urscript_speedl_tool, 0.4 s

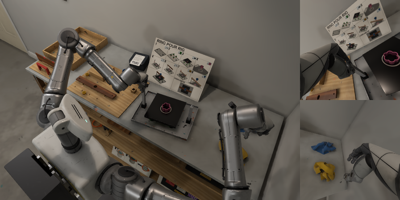R 422 800 485, 0 100 0, 92 0 40, 46, tips 14 20 134, 25 82 135, 6 82 135, -11 43 71. L -44 964 887, 1 100 1, -37 1 -93, 2, tips 16 -37 134, 17 -63 135, 7 -48 68, -11 -46 60. Base. Camera 2002, 0 77 64, 100 0 0

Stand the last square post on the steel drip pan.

speedl(in_tool([0.000, 0.000, 0.000, 0.00, 0.00, 0.00]), a=5) # right
rq_move(143) # right
set_thumb([0.000, 0.000, 0.000]) # right
set_index([0.000, 0.000, 0.000]) # right
set_middle([0.000, 0.000, 0.000]) # right
set_ring([0.000, 0.000, 0.000]) # right
speedl(in_tool([-0.001, -0.001, 0.062, 0.00, 0.00, 0.00]), a=5) # left
rq_move(255) # left
set_thumb([0.000, 0.000, 0.000]) # left
set_index([0.000, 0.000, 0.000]) # left
set_middle([0.000, 0.000, 0.000]) # left
set_ring([0.000, 0.000, 0.000]) # left
set_base([0.000, 0.000, 0.000])
